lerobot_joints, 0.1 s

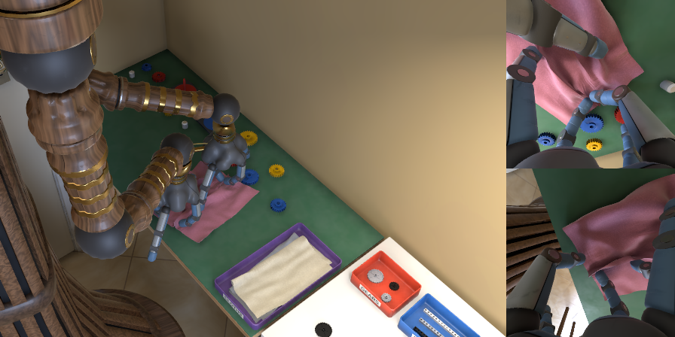R joints -71 -3 20 74 7 -73 91, 316 79 801, -9 5 -100, 74 -66 -9, 34, tips 0 -27 178, 146 0 158, 0 27 178, -145 0 158. L joints 40 2 -54 69 1 -71 -43, 501 160 794, 0 1 -100, -55 83 1, 0, tips 0 11 175, 118 -1 176, 0 -8 173, -116 0 177. Torso joints 723. Base. Camera 21 -1018 2297, 29 59 -75, 91 -41 3
{"right_j1.pos": -71.1, "right_j2.pos": -2.6, "right_j3.pos": 19.8, "right_j4.pos": 74.1, "right_j5.pos": 6.6, "right_j6.pos": -72.6, "right_j7.pos": 90.8, "right_grip.pos": 17, "right_thumb_x.pos": 0.0, "right_thumb_y.pos": -26.6, "right_thumb_z.pos": 177.8, "right_index_x.pos": 145.5, "right_index_y.pos": -0.2, "right_index_z.pos": 158.1, "right_middle_x.pos": 0.0, "right_middle_y.pos": 26.9, "right_middle_z.pos": 177.7, "right_ring_x.pos": -145.2, "right_ring_y.pos": 0.0, "right_ring_z.pos": 158.2, "left_j1.pos": 39.8, "left_j2.pos": 2.2, "left_j3.pos": -53.7, "left_j4.pos": 69.2, "left_j5.pos": 1.2, "left_j6.pos": -70.5, "left_j7.pos": -43.0, "left_grip.pos": 0, "left_thumb_x.pos": 0.0, "left_thumb_y.pos": 10.9, "left_thumb_z.pos": 174.8, "left_index_x.pos": 118.3, "left_index_y.pos": -0.6, "left_index_z.pos": 175.7, "left_middle_x.pos": -0.2, "left_middle_y.pos": -8.0, "left_middle_z.pos": 173.3, "left_ring_x.pos": -115.9, "left_ring_y.pos": 0.0, "left_ring_z.pos": 177.0, "t1.pos": 723.1, "forward.pos": 0.0, "left.pos": 0.0, "turn_left.pos": 0.0}

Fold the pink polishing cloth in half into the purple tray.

{"right_j1.pos": -71.2, "right_j2.pos": -2.1, "right_j3.pos": 19.4, "right_j4.pos": 73.6, "right_j5.pos": 4.7, "right_j6.pos": -72.9, "right_j7.pos": 94.5, "right_grip.pos": 15, "right_thumb_x.pos": 0.0, "right_thumb_y.pos": -23.8, "right_thumb_z.pos": 178.7, "right_index_x.pos": 145.8, "right_index_y.pos": -0.2, "right_index_z.pos": 156.9, "right_middle_x.pos": 0.0, "right_middle_y.pos": 25.0, "right_middle_z.pos": 178.4, "right_ring_x.pos": -146.3, "right_ring_y.pos": 0.0, "right_ring_z.pos": 157.0, "left_j1.pos": 39.7, "left_j2.pos": 2.3, "left_j3.pos": -53.8, "left_j4.pos": 68.6, "left_j5.pos": 1.3, "left_j6.pos": -69.8, "left_j7.pos": -42.9, "left_grip.pos": 0, "left_thumb_x.pos": 0.0, "left_thumb_y.pos": 5.8, "left_thumb_z.pos": 172.0, "left_index_x.pos": 115.6, "left_index_y.pos": -0.4, "left_index_z.pos": 176.8, "left_middle_x.pos": -0.1, "left_middle_y.pos": -1.2, "left_middle_z.pos": 169.3, "left_ring_x.pos": -116.2, "left_ring_y.pos": 0.0, "left_ring_z.pos": 176.9, "t1.pos": 722.8, "forward.pos": 0.0, "left.pos": 0.0, "turn_left.pos": 0.0}
